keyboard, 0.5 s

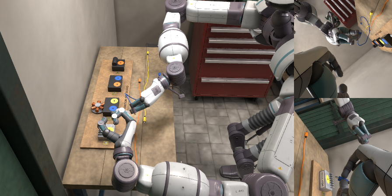R -60 848 825, -74 68 0, -36 -40 -84, 0, tips 25 43 133, 28 68 136, 9 56 78. L -140 717 675, -70 -20 68, -70 1 -72, 10, tips 24 -36 133, 26 -80 135, 8 -54 93. Base. Camera 972, 1 68 73, 100 -1 0

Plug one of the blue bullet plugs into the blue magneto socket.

R> a37 r18 w53 i11 q12 j13 index 0 -2 -1 L> d7 f18 w69 i2 e4 j1
